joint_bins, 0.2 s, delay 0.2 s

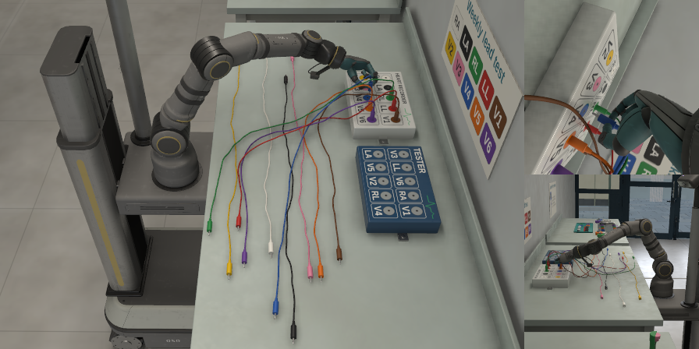R joints -2 23 32 90 -91 44 23, 623 133 938, 55 -70 -46, 79 62 0, 2, tips 16 28 90, 15 48 92, 5 38 53. Torso joints 358. Base. Camera 333 -1155 1917, -1 69 -72, 100 1 -1

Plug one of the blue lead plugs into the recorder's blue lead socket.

128 129 127 129 128 128 129 0 128 128 128 128 128 128 128 128 128 128 128 128 128
